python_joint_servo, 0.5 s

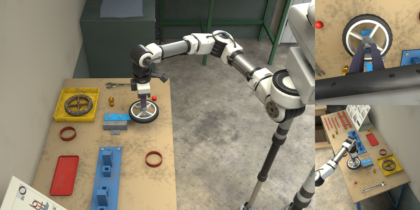R joints 65 97 -79 97 -82 100 -152, 737 -138 126, 0 0 -100, -11 99 0, 16. Torso joints 605. Base. Camera 698 799 1013, -1 -72 -69, -100 2 0
arm.servo_j([1.127, 1.693, -1.387, 1.698, -1.425, 1.737, -2.660])
arm.gripper.move(0.016)
torso.move(0.605)
base.move(0.000, 0.000, 0.000)

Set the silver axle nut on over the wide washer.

arm.servo_j([1.129, 1.681, -1.400, 1.705, -1.438, 1.725, -2.658])
arm.gripper.move(0.000)
